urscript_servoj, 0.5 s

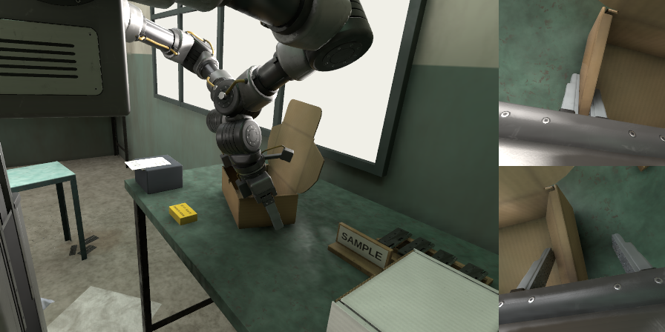R joints 85 -9 -127 105 -72 -34 41, 441 -41 38, 42 -8 -90, -20 -98 0, 85. L joints 76 30 -114 111 -53 -42 -29, 486 182 25, 38 -7 -92, -19 -98 0, 9. Torso joints 798. Base. Camera 95 -570 372, 44 84 -33, 89 -45 6
servoj([1.4819, -0.1628, -2.2169, 1.8380, -1.2634, -0.5965, 0.7113]) # right
rq_move(58) # right
servoj([1.3333, 0.5272, -1.9909, 1.9402, -0.9265, -0.7399, -0.5057]) # left
rq_move(234) # left
set_torso([0.798])
set_base([0.000, 0.000, 0.0000])

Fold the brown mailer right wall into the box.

servoj([1.4692, -0.1734, -2.2155, 1.7907, -1.2469, -0.5865, 0.6722]) # right
rq_move(224) # right
servoj([1.3105, 0.5340, -1.9975, 1.9389, -0.8736, -0.7946, -0.5458]) # left
rq_move(255) # left
set_base([0.000, 0.000, -0.0003])
